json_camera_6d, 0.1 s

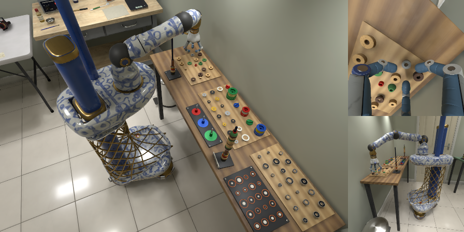R 131 -462 1491, 0 59 81, 89 -36 27, 41, tips 0 -29 132, 25 15 132, -25 14 132. Base. Camera 1760, -1 -59 -81
{"arm": {"position": [0.131, -0.462, 1.491], "rotation": [-0.451, -0.719, 0.528, 0.892, -0.362, 0.269], "gripper": 0.041, "thumb": [0.000, -0.029, 0.132], "index": [0.025, 0.015, 0.132], "middle": [-0.025, 0.014, 0.132]}, "base": [0.000, 0.000, 0.000]}

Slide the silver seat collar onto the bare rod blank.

{"arm": {"position": [0.134, -0.457, 1.495], "rotation": [-0.450, -0.720, 0.529, 0.893, -0.365, 0.263], "gripper": 0.042, "thumb": [0.000, -0.028, 0.133], "index": [0.025, 0.015, 0.132], "middle": [-0.025, 0.015, 0.132]}, "base": [0.000, 0.000, 0.000]}
